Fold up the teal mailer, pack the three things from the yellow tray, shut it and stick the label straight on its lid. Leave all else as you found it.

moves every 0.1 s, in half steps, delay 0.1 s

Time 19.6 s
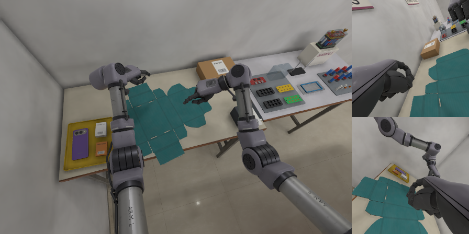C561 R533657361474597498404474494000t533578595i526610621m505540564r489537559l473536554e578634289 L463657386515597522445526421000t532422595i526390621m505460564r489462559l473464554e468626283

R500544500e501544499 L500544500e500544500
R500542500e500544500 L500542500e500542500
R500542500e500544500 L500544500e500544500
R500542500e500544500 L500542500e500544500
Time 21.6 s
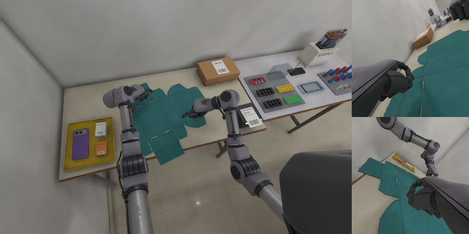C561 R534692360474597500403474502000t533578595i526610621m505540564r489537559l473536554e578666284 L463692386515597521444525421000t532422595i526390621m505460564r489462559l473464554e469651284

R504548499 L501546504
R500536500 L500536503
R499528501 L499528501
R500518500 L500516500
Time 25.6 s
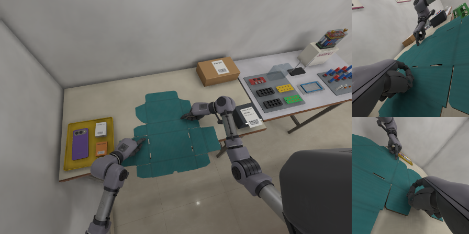C561 R533704364471596503405471508000t533578595i526607622m505540564r489537559l473536554e580667284 L459705318514596525453528416000t532422595i527389621m505460564r489462559l473464554e437679206

hold
Ri499495502
R497516487 L498512483i498518505
R494516487i500496502 L499512477
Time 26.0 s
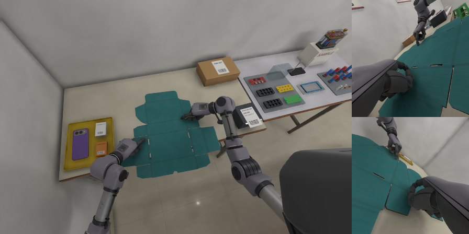C561 R533704364472596503405471508000t533578595i526608622m505540564r489537559l473536554e580667284 L459705318514596525453528416000t532422595i527389621m505460564r489462559l473464554e437679205

R491516487 L497514473
R491516487 L499514474
L500514479
Ri500495502
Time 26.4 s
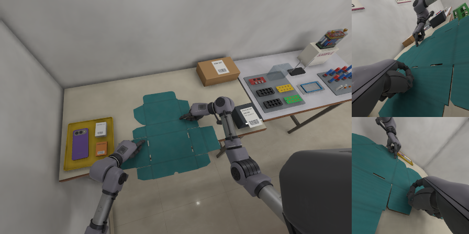C561 R532704364472596503404471508000t533578595i526610622m505540564r489537559l473536554e579667284 L458705315514596525453529416000t532422595i526390622m505460564r489462559l473464554e434677203

hold
hold
R499486490499498499500i500495501 L499482487
R499458490498498504500 L499452487
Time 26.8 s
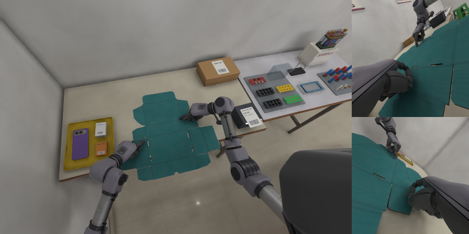C561 R532704363471596503405471508000t533578595i526610622m505540564r489537559l473536554e579667284 L458704315514596525453528416000t532422595i526392622m505460564r489462559l473464554e434676202

R496442496501500507500i500499500 L499436493i499509501
R497444503502500509500i500504499 L501438501i501493499
R500466503 L503464500i501488498
R503490500499500501500i500503499 L503490497i501488497
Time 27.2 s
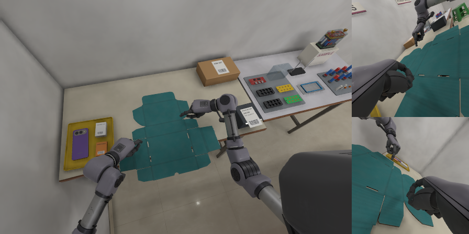C561 R531693363466594503406466507000t533578595i526608622m505540564r489537559l473536554e579667284 L458692313512597523452526416000t532422595i525401625m505460564r489462559l473464554e425667204

Li501493497
Li501495498
hold
hold
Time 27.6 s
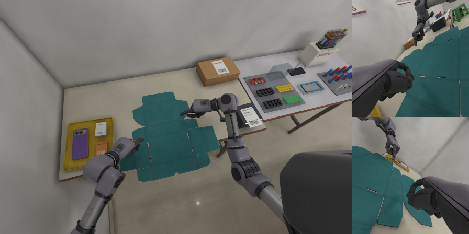C561 R531692363466594502406466507000t533578595i526610621m505540564r489537559l473536554e579667284 L458691313512597522452525416000t532422595i526391622m505460564r489462559l473464554e424666204

B498501501
B497502502
B496502503
R499502499 B495502503
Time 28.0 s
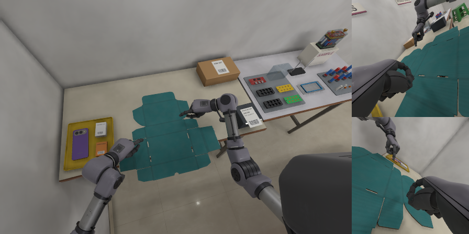C561 R530693362466594502406466507000t533578595i526610621m505540564r489537559l473536554e579667283 L458691312512597522453525416000t532422595i526390622m505460564r489462559l473464554e424666203

B494503504
B494504504
B493505505
B492505505
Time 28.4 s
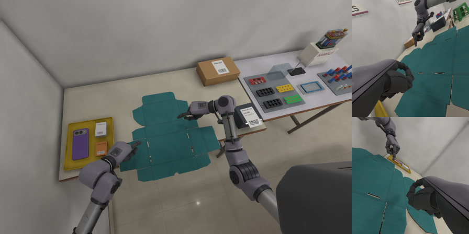C561 R527693358466594502406466506000t533578595i526610621m505540564r489537559l473536554e577667281 L455691308512597523454525415000t532422595i526390622m505460564r489462559l473464554e423666199

B492505506
B492505506
B491505506
B491505506
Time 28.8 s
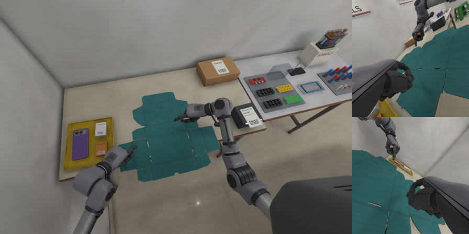C561 R522693354466594501406466504000t533578595i526610621m505540564r489537559l473536554e573667278 L451691302511597523455526414000t532422595i526390622m505460564r489462559l473464554e421666193

B491505506
B491505506
B492505506
B492504506
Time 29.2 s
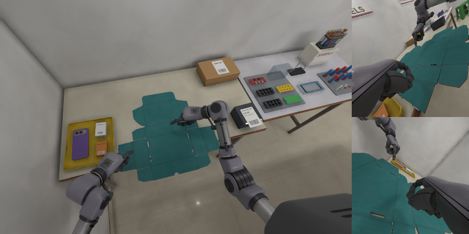C561 R518693349466594501406466502000t533578595i526610621m505540564r489537559l473536554e570667274 L448691296511597523457526413000t532422595i526390622m505460564r489462559l473464554e420666186

B492504505
B493504505
L500500500 B494504504
B495503504
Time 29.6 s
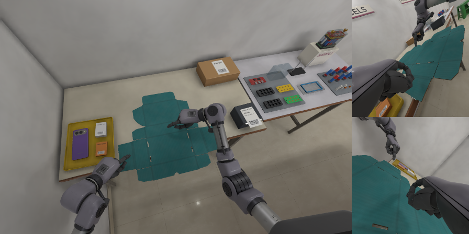C561 R514693345466594500406466501000t533578595i526610621m505540564r489537559l473536554e568667271 L445692291511597523458525413000t532422595i526390622m505460564r489462559l473464554e419666181

B496502503
B497502502
hold
hold
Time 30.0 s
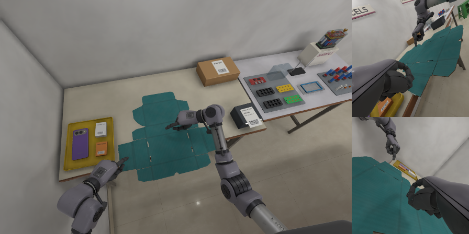C561 R512693343466594500406466500000t533578595i526610621m505540564r489537559l473536554e566667269 L443692289511597523459525412000t532422595i526390622m505460564r489462559l473464554e418666178

hold
hold
hold
hold
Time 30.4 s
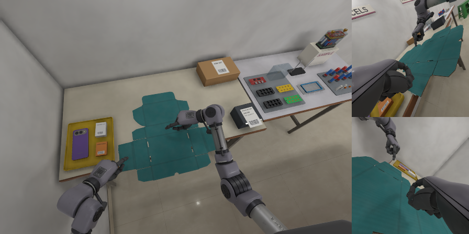C561 R512693344466594500406466500000t533578595i526610621m505540564r489537559l473536554e566667269 L443691289510597523459525412000t532422595i526390622m505460564r489462559l473464554e418666178

hold
hold
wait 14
R515494481500504503500 L520502520499512501500
R534488460501510504500 L543504539497526503500
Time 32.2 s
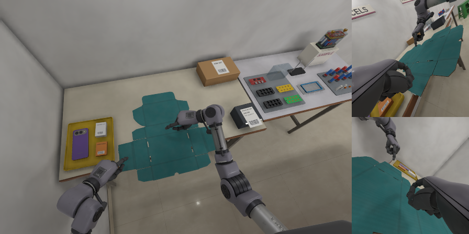C561 R512693344466594500406466500000t533578595i526610621m505540564r489537559l473536554e566667269 L443691289510597523459525412000t532422595i526390622m505460564r489462559l473464554e418666178

R550486445501512504500 L562504552497534503500
R553484437500514506500 L562502552496536504500
R554482428499516508500 L560500556497538505500
R555482430501516507500 L559502555497536505500
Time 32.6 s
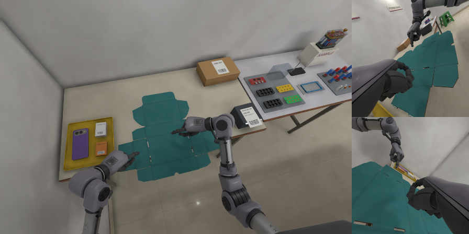C561 R521689333462593504408462509000t533578595i526610621m505540564r489537559l473536554e569680256 L455692299513597518439523424000t532422595i526390622m505460564r489462559l473464554e437684200

R557482428501514507500 L562504555496534504500
R557482431498514507500 L562504555496536504500
R557482431498514507500 L562502555497536505500
R552482435501514507500 L560502553497536505500
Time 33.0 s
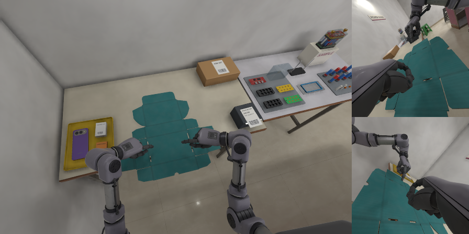C561 R533685317458590510412457519000t533578595i526610621m505540564r489537559l473536554e577691241 L468693311515598512420519443000t532422595i526390622m505460564r489462559l473464554e457687225

R542486444500512506500 L560506553496536504500
R531490459498508504500 L555512550496532504500
R515494481500504503500 L533526532498518504500
R505498493 L513540512500508503500
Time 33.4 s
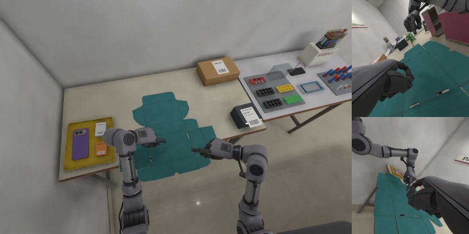C561 R543682306456589514416453527000t533578595i526610621m505540564r489537559l473536554e587696229 L481695322514599505407515466000t532422595i526390622m505460564r489462559l473464554e472679243

L499544499
L492536497
L492532499
L493532498
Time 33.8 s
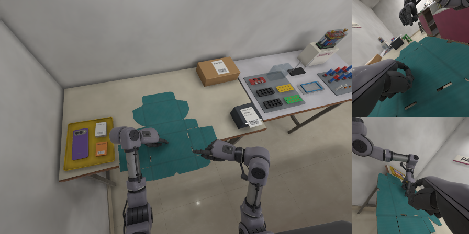C561 R543681305455588515416453527000t533578595i526610621m505540564r489537559l473536554e589697228 L482703324514599504406514470000t532422595i527388621m505460564r489462559l473464554e474679244

L497530497
L502524496i499506503
Li499509504
Li499511505
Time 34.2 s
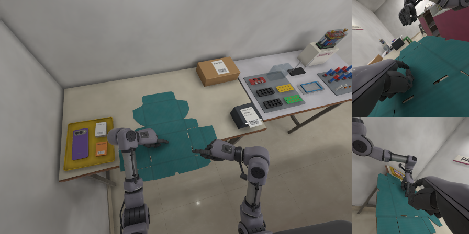C561 R543682305455588515416453527000t533578595i526610621m505540564r489537559l473536554e589697228 L481705324517598505406517471000t532422595i528380617m505460564r489462559l473464554e472679243

Li499512505
Li499513506
R506500498 Li498514506
Li498515506
R506500498 Li498517506
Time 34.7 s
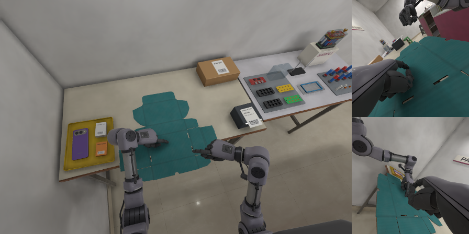C561 R543681305455588515416453527000t533578595i526610621m505540564r489537559l473536554e589697228 L481705324517598505406518471000t532422595i527381617m505460564r489462559l473464554e472679243

Li498517507
Li498518507
Li498518507
Rt500498502 Li498519507
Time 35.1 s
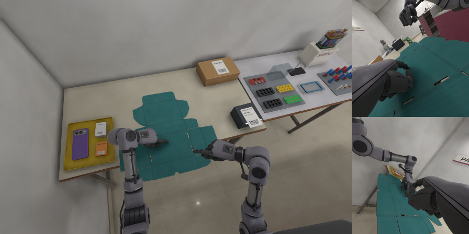C561 R544681305455588515416453527000t533578595i526610621m505540564r489537559l473536554e590697228 L481704324518598506406519471000t532422595i527383618m505460564r489462559l473464554e472679243

Rt499484516i500499501m500501501r500500501 Li498520507
Rt494457529i499497502m500502505r500501503l500501501 Li498521507
Rt488432528i499495503m500501506r500501504l500501503 Li498522507
Rt486434513m500502507r500501504l500501504 Li498523507
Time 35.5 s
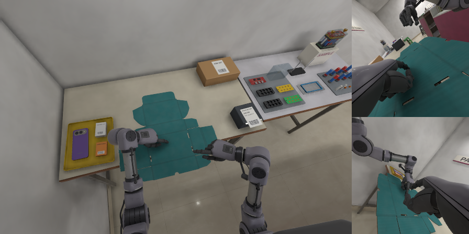C561 R544681305455588515416453527009t530551618i526608623m505541567r489538561l473536555e590697228 L482704324518598506406519471000t532422595i527384619m505460564r489462559l473464554e472679243

Rt488451499m500502505r500502504l500501504 Li498524507
Rt493474495m500502504r500502504 Li497525508
Rm500501502
Rr500500501 Li497527508
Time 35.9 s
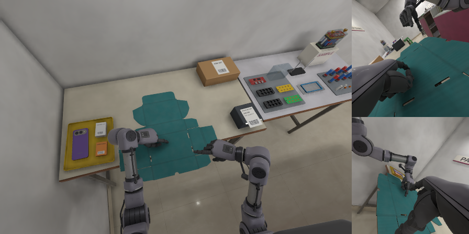C561 R544681305455588515416453527069t516490623i526605625m505543574r489540566l473537559e590697228 L482704324518598506406519471000t532422595i527385619m505460564r489462559l473464554e472679243

Li497528507
Li497528507
Li497528507
R500500497 Li497529507
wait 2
Li497529506
hold
Li497530506
Li497530506
Li497531506
hold
R503500500 L495526497
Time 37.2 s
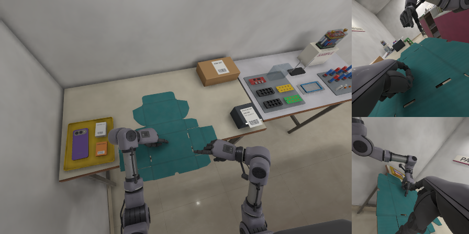C561 R544681305455588515416453527071t515488623i526605625m505544574r489540566l473537560e590697228 L482704325519598506406520471000t532422595i527388621m505460564r489462559l473464554e472679243

R507500505 L500526503496498514500i497532506 B497501502
R512502511500502500500 L508526512 B494503505
R518502514 L513528518495498512500i497532505 B492504507
R520500517500504500500 L517528522495500512500 B490505509
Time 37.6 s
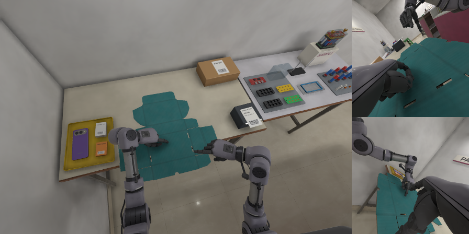C561 R544682305455588515416453527071t515488623i526605625m505544574r489540566l473537560e592697229 L483703325519598506406520471000t532422595i527389621m505460564r489462559l473464554e472678243

R524500521500506500500 L522526528496500514500 B489506510
R526500523 L524528530496500514500 B488506511
R526500523500504500500 L521528530496500514500i497531505 B488506511
R524500521500504500500 L520528528496500514500 B488506510
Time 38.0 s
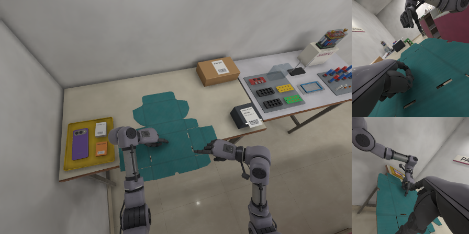C561 R544681306455588514416453527071t515488623i526605625m505544574r489540566l473537560e599695229 L483704325520598505406520471000t532422595i526390621m505460564r489462559l473464554e473672243

R522502518500504500500 L516528524496500514500 B490505509
R518502514500504500500 L512528519 B491505508
R512500511 L506528513496498514500 B494503506
R504500504 L498528504 B496502503
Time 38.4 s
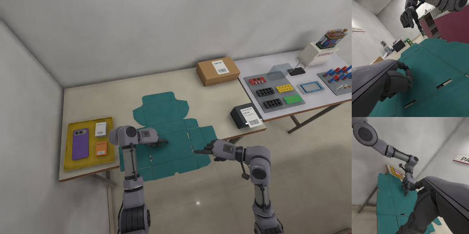C561 R544681305456588515416453527071t515488623i526605625m505544574r489540566l473537560e603694228 L483704325520598505406520471000t532422595i526390621m505460564r489462559l473464554e473665242

R501500501
hold
hold
L499502499500500500500i497531505
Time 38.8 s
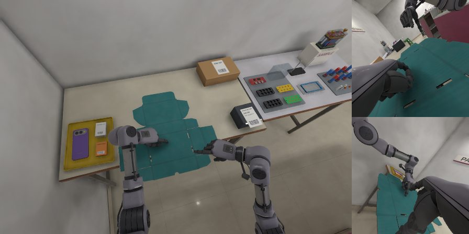C561 R544681305456588515416453527071t515488623i526605625m505544574r489540566l473537560e604693228 L483703325519598506406520471000t532422595i526390621m505460564r489462559l473464554e473664242

L497506497
L492520494i498526502
L492528491i498519501
L491532490i498518501
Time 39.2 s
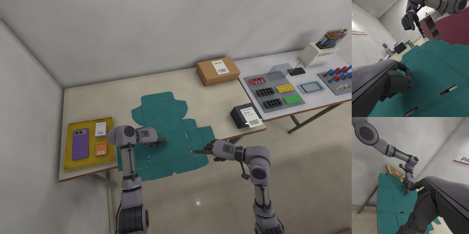C561 R544681305456588515416453527071t515488623i526605625m505544574r489540566l473537560e604693228 L483702325523597507407524473000t532422595i525402624m505460564r489462559l473464554e472663242

R500502497 Li498517502
L494532490i498519502
Li498518503
Li498517503
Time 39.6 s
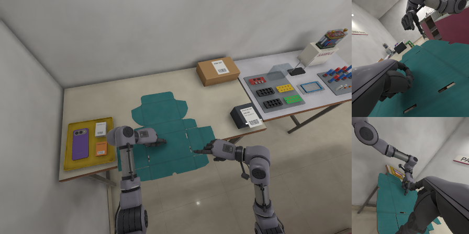C561 R544681305455588515416453527071t515488623i526605625m505544574r489540566l473537560e604693228 L482703325524597507407525472000t532422595i526398623m505460564r489462559l473464554e471664241

L499528490i498516503
Li499515503
Li499514503
R500502494t500507502i500496501 Li499513503
R484512479501498504500t500511502i499492501 Li499512503
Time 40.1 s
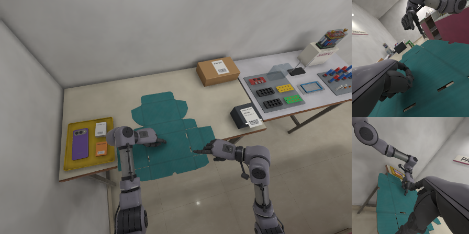C561 R544681305455588515416453527071t515488623i526605625m505544574r489540566l473537560e604693228 L482703325523597507407525472000t532422595i526396623m505460564r489462559l473464554e471664241

R466526458502496509500t500513501i499490501 Li499512503
R450538440502496511500t500512497i499490500 Li499511503
R442546434502496511500t500511492i499490497 Li499511503
R447554443504496510500t500510488i499490492 Li499510503
